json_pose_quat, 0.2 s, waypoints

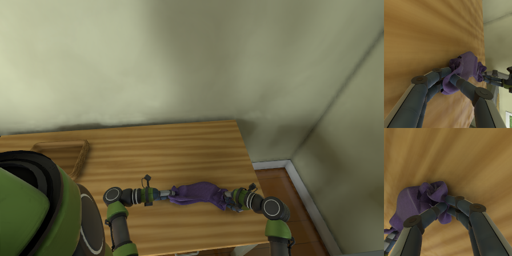R 443 -21 764, 12 33 -94, -30 -89 -35, 0, tips 0 -10 145, 12 3 146, -12 3 147. L 385 238 768, 54 -57 -62, 12 -67 73, 0, tips 0 10 145, 12 -3 147, -12 -3 146. Base. Head 21 47. Camera 105 29 1566, 64 24 -73, 36 -93 0
{"right": {"position": [0.443, -0.021, 0.764], "rotation": [0.174, -0.971, 0.162, -0.033], "gripper": 0.000, "thumb": [0.000, -0.010, 0.145], "index": [0.012, 0.003, 0.146], "middle": [-0.012, 0.003, 0.147]}, "left": {"position": [0.385, 0.238, 0.768], "rotation": [0.367, 0.884, 0.167, 0.238], "gripper": 0.000, "thumb": [0.000, 0.010, 0.145], "index": [0.012, -0.003, 0.147], "middle": [-0.012, -0.003, 0.146]}, "base": [0.000, 0.000, 0.000], "head": [0.365, 0.819]}

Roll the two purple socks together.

{"right": {"position": [0.449, -0.007, 0.781], "rotation": [0.107, -0.984, 0.137, -0.034], "thumb": [0.000, 0.018, 0.129], "index": [0.012, -0.016, 0.135], "middle": [-0.012, -0.018, 0.135]}, "left": {"rotation": [0.368, 0.884, 0.167, 0.238], "thumb": [0.000, -0.016, 0.130], "index": [0.012, 0.019, 0.135], "middle": [-0.012, 0.016, 0.135]}, "head": [0.364, 0.821]}
